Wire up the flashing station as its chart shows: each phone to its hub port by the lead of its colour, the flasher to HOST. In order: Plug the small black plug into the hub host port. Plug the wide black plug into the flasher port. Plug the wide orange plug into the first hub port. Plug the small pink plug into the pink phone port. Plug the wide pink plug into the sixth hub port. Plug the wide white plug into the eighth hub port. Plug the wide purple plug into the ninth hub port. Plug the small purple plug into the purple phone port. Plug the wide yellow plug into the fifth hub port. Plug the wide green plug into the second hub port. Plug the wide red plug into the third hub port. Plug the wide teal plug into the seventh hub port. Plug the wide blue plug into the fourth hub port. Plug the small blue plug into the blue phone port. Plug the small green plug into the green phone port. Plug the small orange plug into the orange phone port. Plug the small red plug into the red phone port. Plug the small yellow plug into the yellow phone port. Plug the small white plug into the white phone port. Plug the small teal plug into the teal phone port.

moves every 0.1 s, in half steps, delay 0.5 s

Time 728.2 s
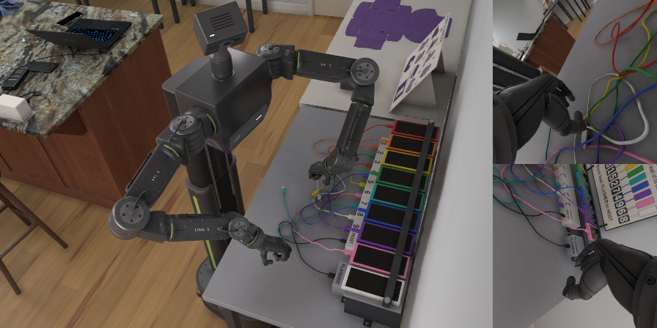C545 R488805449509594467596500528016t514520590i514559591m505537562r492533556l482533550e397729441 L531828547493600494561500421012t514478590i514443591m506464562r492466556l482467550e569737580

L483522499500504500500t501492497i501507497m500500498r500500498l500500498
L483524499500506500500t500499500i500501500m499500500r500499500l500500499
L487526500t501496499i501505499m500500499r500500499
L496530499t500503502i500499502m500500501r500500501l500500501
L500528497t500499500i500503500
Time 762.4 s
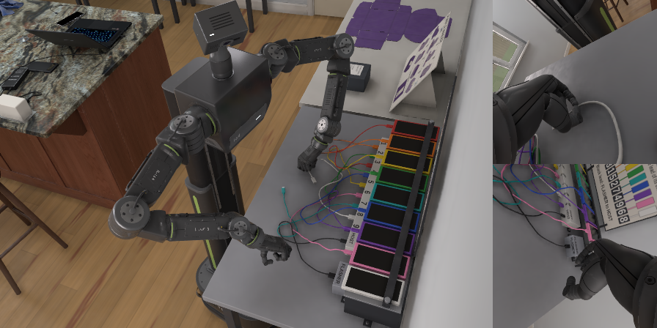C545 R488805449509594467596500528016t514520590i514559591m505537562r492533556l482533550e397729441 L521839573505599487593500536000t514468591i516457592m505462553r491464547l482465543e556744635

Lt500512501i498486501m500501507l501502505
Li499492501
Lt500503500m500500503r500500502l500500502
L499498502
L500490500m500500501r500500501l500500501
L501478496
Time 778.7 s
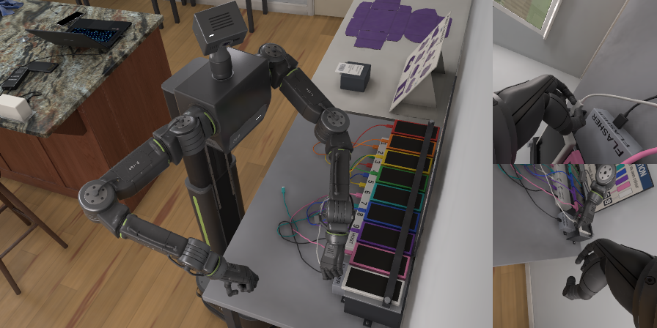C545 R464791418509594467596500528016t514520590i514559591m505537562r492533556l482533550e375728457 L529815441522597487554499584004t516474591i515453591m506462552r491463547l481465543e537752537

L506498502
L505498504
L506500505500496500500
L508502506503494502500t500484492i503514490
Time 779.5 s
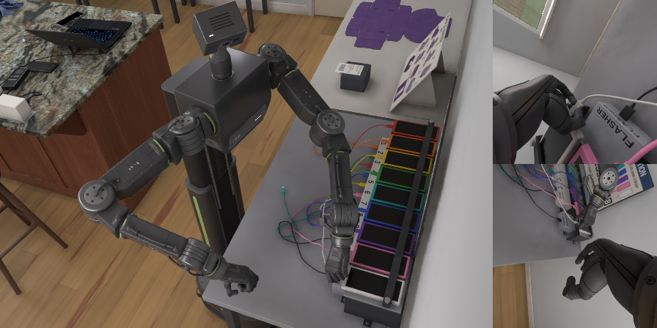C545 R464791418510594467596500528016t514520590i514559591m505537562r492533556l482533550e375728457 L532815439524596488556496583004t515473591i515453591m506462552r491463547l482464543e534752534

Lt504474482i506523479
L504494501506496502500t503474482
L506500502489500507500
L509504505474502513500
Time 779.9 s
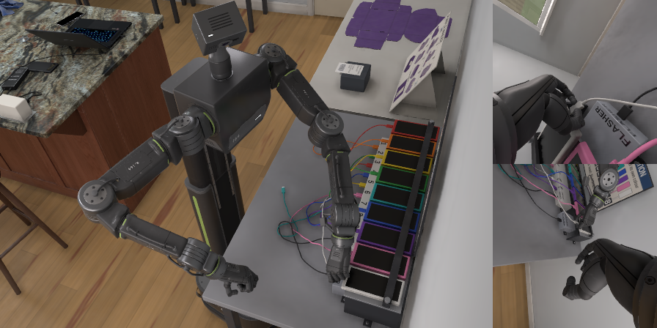C545 R463791418510594467596500528016t514520590i514559591m505537562r492533556l482533550e375728457 L533815439522597493552495585004t514473591i516453591m506462552r491463547l482464543e531751532

L509504505472496513500
L509500505477490513500
L509496502498492503500
L507492501512498494500
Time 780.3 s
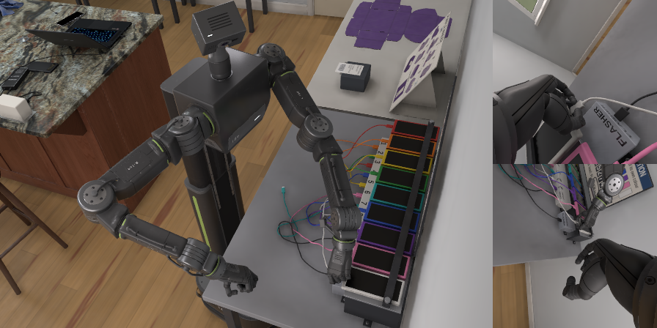C545 R463791418510594467596500528016t514520590i514559591m505537562r492533556l482533550e375728456 L532815439519598502549489587003t516473591i516453591m506462552r491463547l482465543e525749528

L506494499512500494500
L506496502503498500500
L506498505496496502500
hold
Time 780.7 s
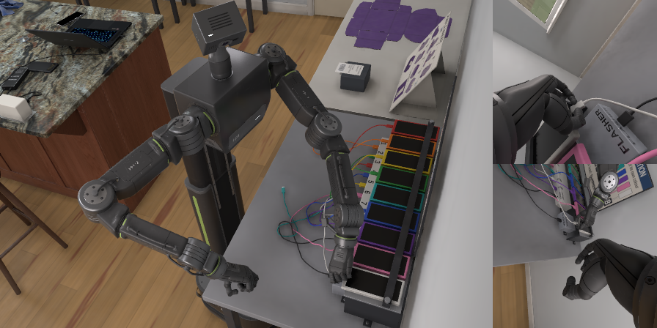C545 R464791418510594467596500528016t514520590i514559591m505537562r492533556l482533550e375728456 L533816439513599489547503588003t516473591i516453591m506462552r491463547l482465543e533753534

Lt500477484
hold
hold
L506498505497500508500
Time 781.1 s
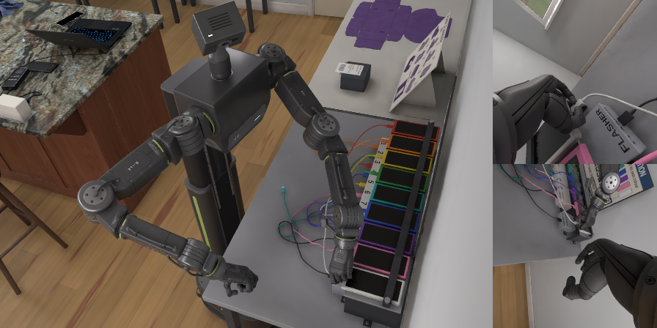C545 R463791418510594467596500528016t514520590i514559591m505537562r492533556l482533550e375728456 L533815439515599494547498588002t517471590i516453591m506462552r491463547l482465543e531752532

L506496505493500512500
L506494505486500517500
L507494508484500518500
L507494508482500516500
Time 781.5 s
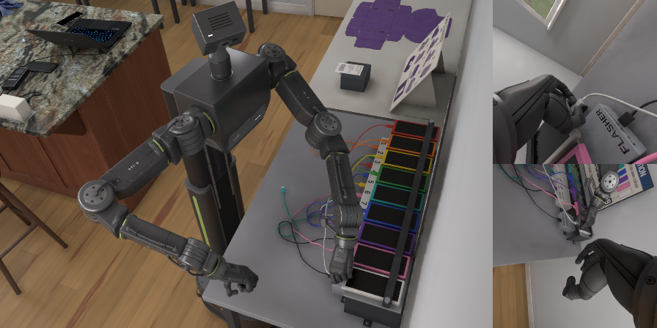C545 R463791418510594467596500528016t514520590i514559591m505537562r492533556l482533550e375728456 L533815439515599493546500589001t517471590i516452591m506462552r491463547l482465543e532752533

L508494506484498513500
hold
L509494502497498500500
L509498502505500497500t500478486i506524478
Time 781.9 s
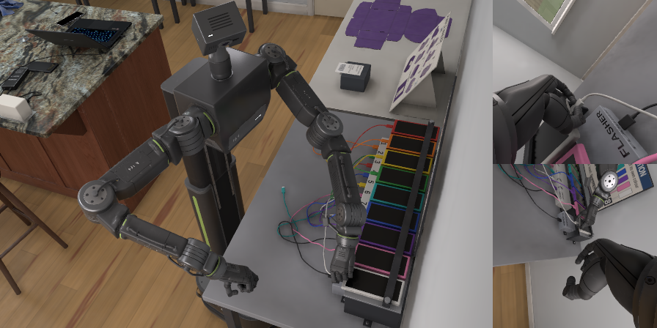C545 R464791418510594467596500528016t514520590i514559591m505537562r492533556l482533550e375728456 L533815439507599487546508588001t517471590i516452592m506462552r491463547l482465543e534755535

L509498502509500495500
L509498502
L509498502503500500500
hold
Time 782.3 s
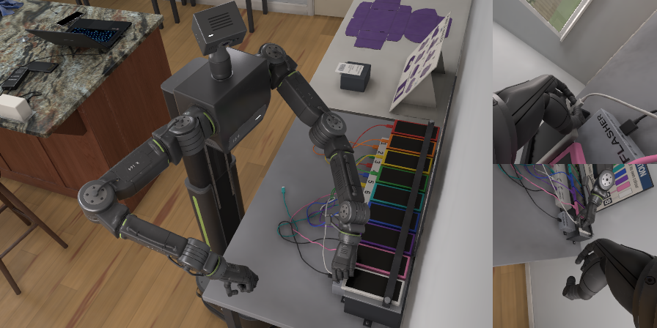C545 R463791418510594467596500528016t514520590i514559591m505537562r492533556l482533550e375728457 L533814439502598481545516588001t517471590i516452592m506462552r491463547l482465543e535757538

hold
hold
hold
L509496505501498498500
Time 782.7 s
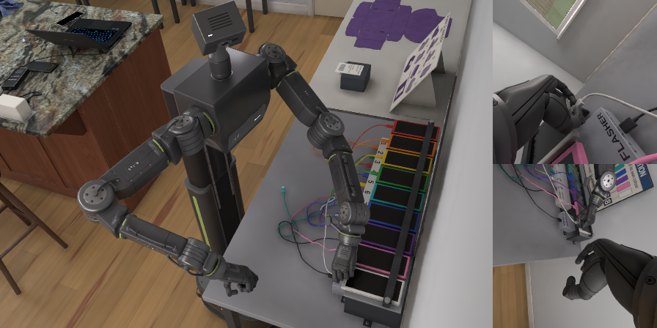C545 R463791418510594467596500528016t514520590i514559591m505537562r492533556l482533550e375728456 L533814439504599485546512588001t517471590i516452592m506462552r491463547l482465543e534755536

L509496505504498498500
L510494503505498497500
L510492503508500496500t499478486i506524477
hold
L510494503501500498500
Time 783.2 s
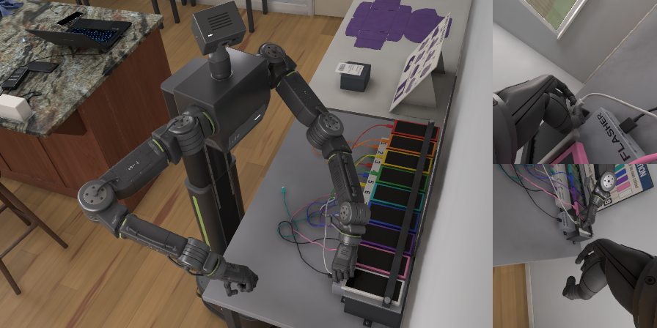C545 R463791418510594467596500528016t514520590i514559591m505537562r492533556l482533550e375728456 L533815439503599485546512588001t517471590i516452592m506462552r491463547l482465543e533756536

L509500505489500504500
L509504505478500508500e521518524
L511504506478500508500e524514521
L510502503488498506500
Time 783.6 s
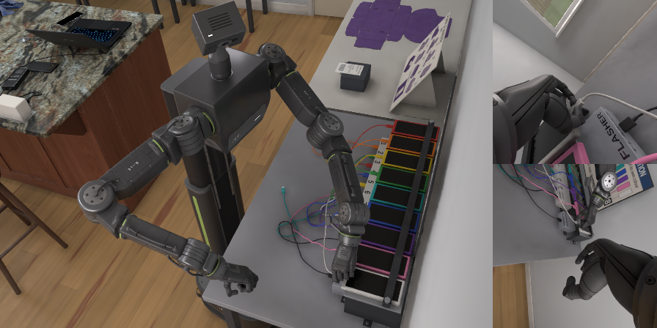C545 R463791418510594467596500528016t514520590i514559591m505537562r492533556l482533550e375728456 L533814439505599488546509588001t517471590i516452592m506462552r491463547l482465543e533754534

L510498503500498500500
L510494500508498496500
hold
L509494502
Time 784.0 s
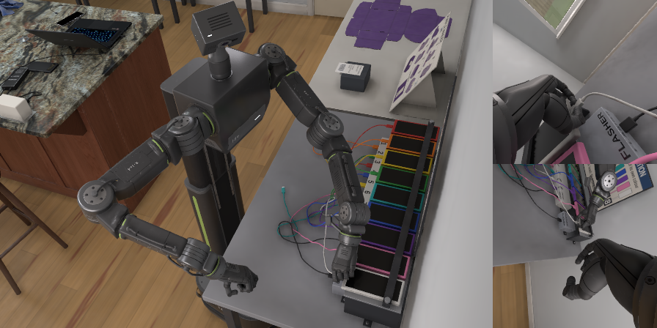C545 R463791418510594467596500528016t514520590i514559591m505537562r492533556l482533550e375728456 L533814439502598482546515588001t516471590i516452592m506462552r491463547l482465543e535756537

L510494503503500500500
hold
hold
hold
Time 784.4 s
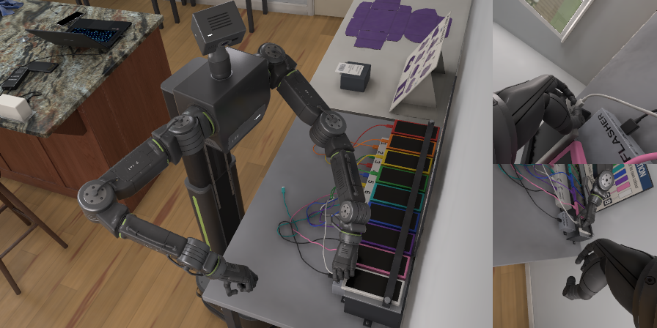C545 R463791418510594467596500528016t514520590i514559591m505537562r492533556l482533550e375728456 L533814439502598481546516588001t516471590i516452592m506462552r491463547l482465543e535755537

L510498503
L510500503t498478486i506524476
L510502503504498498500
L510504503507498498500
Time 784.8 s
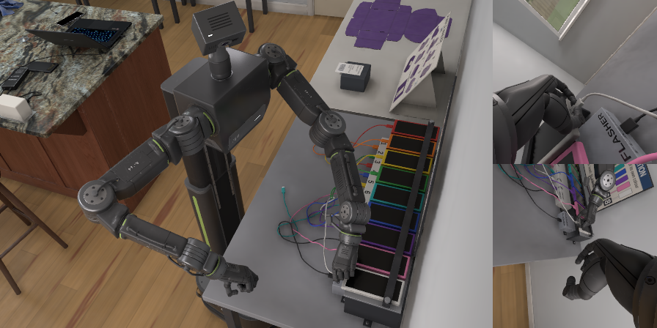C545 R463791418510594467596500528016t514520590i514559591m505537562r492533556l482533550e375728456 L533814439502598483546514588001t516471590i516452592m506462552r491463547l482465543e535754536

L512502501509498495500
L512502501511498496500
L512496501509500495500
L512492501
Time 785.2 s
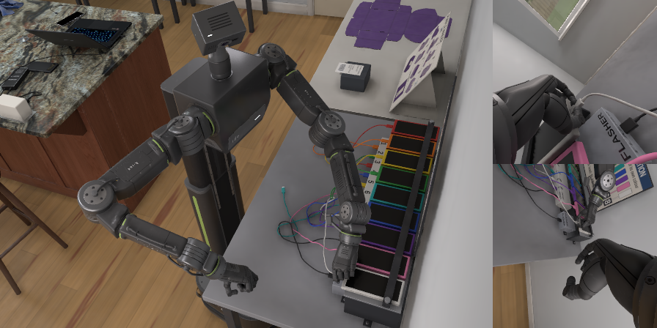C545 R463791418510594467596500528016t514520590i514559591m505537562r492533556l482533550e375728456 L533814439503599483546514588001t516471590i516452592m506462552r491463547l482465543e535754536

L512492501497500500500
L512494501489498504500
L513498503484498508500
R503498502 L513502503485500506500
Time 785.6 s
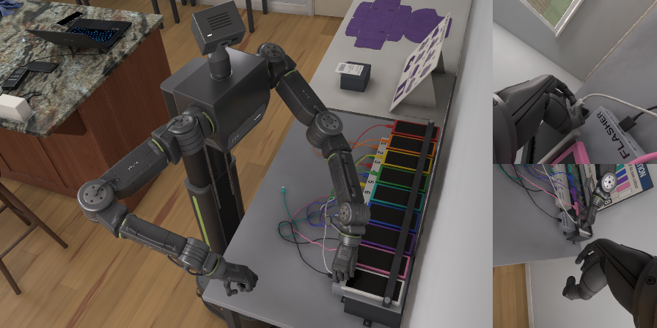C545 R463791418510594467596500528016t514520590i514559591m505537562r492533556l482533550e375728456 L533815439505599488546508589002t516471590i516452591m506462552r491463547l482465543e532753533

L513502503493500502500
L512498501504500498500
hold
hold
